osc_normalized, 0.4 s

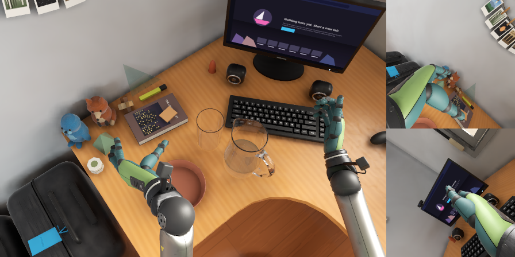R 570 -149 222, 77 62 16, 62 -78 5, 0, tips 65 95 80, 23 81 105, 5 84 111, -14 79 105, -32 68 91. L 514 322 281, 89 -20 -41, -21 -98 4, 96, tips 15 12 123, 21 -106 124, 4 -106 125, -13 -107 122, -28 -104 102. Camera 177 246 981, 45 -7 -89, -17 -99 -1

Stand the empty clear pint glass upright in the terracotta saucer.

[-0.019, 0.021, -0.020, -0.002, 0.001, -0.027, 1.00, 0.000, 0.000, 0.000, 0.000, 0.000, 0.000, 0.000, 0.000, 0.000, 0.000, 0.000, 0.000, 0.000, 0.000, 0.000, -0.016, -0.012, -0.036, 0.008, 0.013, 0.001, -1.00, 0.000, 0.000, 0.000, 0.000, 0.000, 0.000, 0.000, 0.000, 0.000, 0.000, 0.000, 0.000, 0.000, 0.000, 0.000]
